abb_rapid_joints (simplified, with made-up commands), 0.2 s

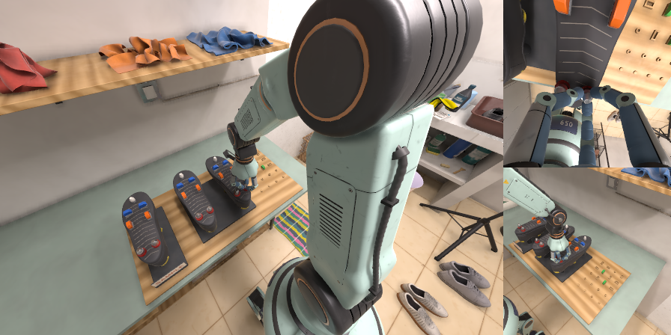R joints 8 7 125 2 41 97, 356 -50 176, 0 0 -100, -28 -96 0, 13, tips 0 -14 146, 13 7 146, -13 8 146. Torso joints 285. Base. Camera 35 163 714, 53 -40 -75, -60 -80 0
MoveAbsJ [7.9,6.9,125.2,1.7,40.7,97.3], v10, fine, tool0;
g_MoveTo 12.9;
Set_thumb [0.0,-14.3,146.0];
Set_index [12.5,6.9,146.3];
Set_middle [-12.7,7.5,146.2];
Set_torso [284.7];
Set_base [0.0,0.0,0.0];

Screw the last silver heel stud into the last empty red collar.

MoveAbsJ [7.9,6.9,125.2,1.7,40.6,122.8], v10, fine, tool0;
g_MoveTo 0.1;
Set_thumb [0.0,-1.7,139.6];
Set_index [-3.5,-0.1,137.3];
Set_middle [1.6,-3.0,137.2];
Set_base [0.0,0.1,0.0];
